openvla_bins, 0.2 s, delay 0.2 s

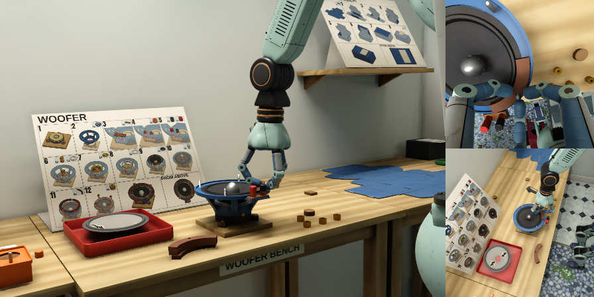R 101 88 1023, -3 99 15, 98 6 -20, 17, tips 0 -20 133, 13 8 132, -13 8 132. Base. Camera 321, -3 -99 -14

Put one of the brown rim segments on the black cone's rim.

128 128 128 128 128 128 54 128 124 128 132 130 128 124 130 128 128 128 128
